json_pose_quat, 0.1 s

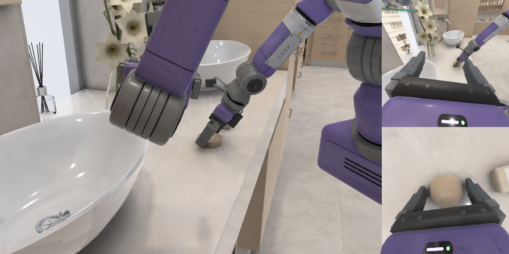R 531 223 23, 41 32 -85, 62 -79 0, 94. L 234 480 310, 90 -44 -7, -44 -87 -21, 94. Camera -338 708 465, 83 -41 -38, -44 -90 0
{"right": {"position": [0.531, 0.223, 0.023], "rotation": [0.090, -0.910, -0.313, -0.258], "gripper": 0.094}, "left": {"position": [0.234, 0.480, 0.310], "rotation": [0.085, 0.691, -0.239, 0.677], "gripper": 0.094}}

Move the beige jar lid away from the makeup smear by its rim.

{"right": {"position": [0.531, 0.223, 0.020]}}
